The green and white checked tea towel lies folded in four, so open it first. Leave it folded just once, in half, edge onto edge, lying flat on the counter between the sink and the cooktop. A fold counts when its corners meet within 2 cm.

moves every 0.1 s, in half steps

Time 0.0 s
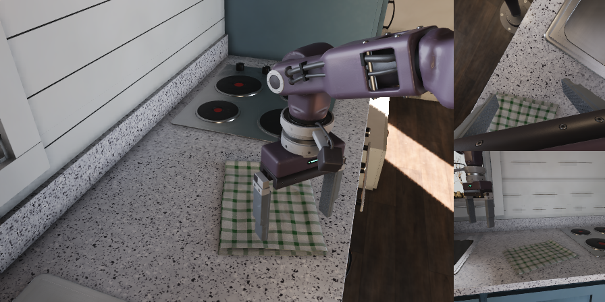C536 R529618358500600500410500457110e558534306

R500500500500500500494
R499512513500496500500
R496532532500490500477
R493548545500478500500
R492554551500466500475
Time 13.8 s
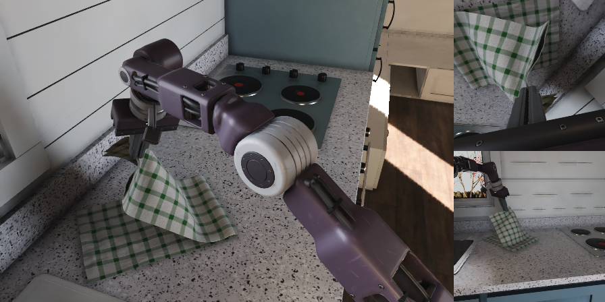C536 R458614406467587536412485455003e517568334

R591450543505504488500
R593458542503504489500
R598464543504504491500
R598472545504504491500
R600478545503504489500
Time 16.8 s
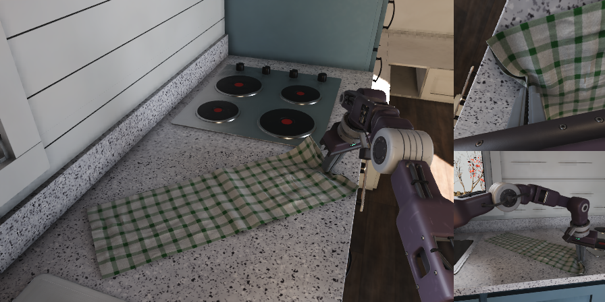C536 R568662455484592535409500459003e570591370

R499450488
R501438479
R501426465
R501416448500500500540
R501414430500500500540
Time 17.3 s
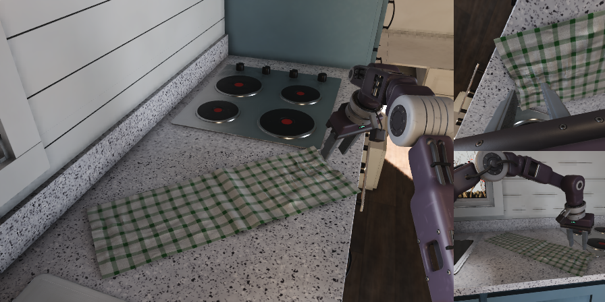C536 R568643446484592536409500460054e570573363

R501420415498500500540
R500428401498500500540
R500442401498500500528
R500464434
R500488475
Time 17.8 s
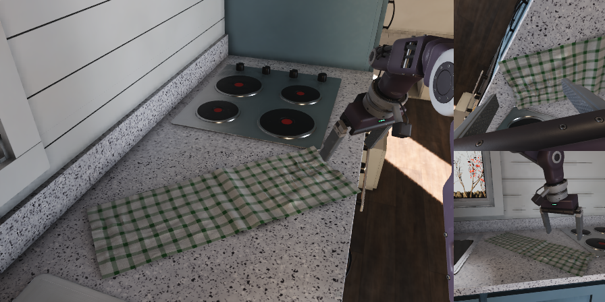C536 R569628426484592536408500460110e570550342

hold
hold
hold
hold
hold
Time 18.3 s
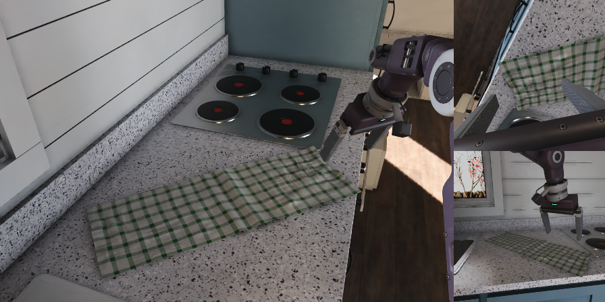C536 R569628425484592535408500460110e570550343

hold
hold
hold
hold
hold
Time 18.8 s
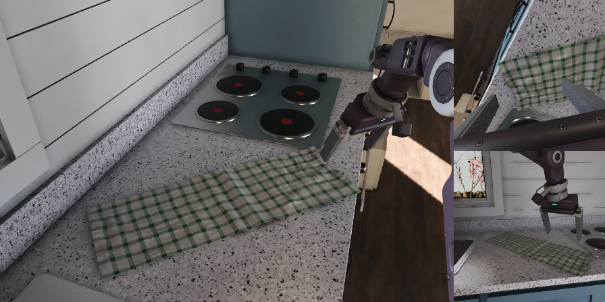C536 R569628425484592535408500460110e570550343

done
